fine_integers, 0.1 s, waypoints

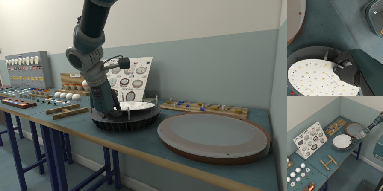R 506 -187 101, 89 27 -38, -36 -10 -93, 0, tips 18 64 118, 24 73 125, 6 74 125, -10 43 56, -22 42 51. Base. Camera 76 -585 249, 81 55 -21, 55 -83 -5
50579,-18728,10133,-16402,12329,-8193,0,1762,6443,11774,2386,7297,12532,620,7351,12483,-1031,4280,5602,-2203,4162,5104,0,0,0

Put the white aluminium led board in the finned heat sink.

50691,-18641,9820,-16884,12682,-7914,0,2229,9295,9445,2181,5390,11973,508,5659,11935,-1067,4229,5575,-2162,4162,5093,-22,-14,-1
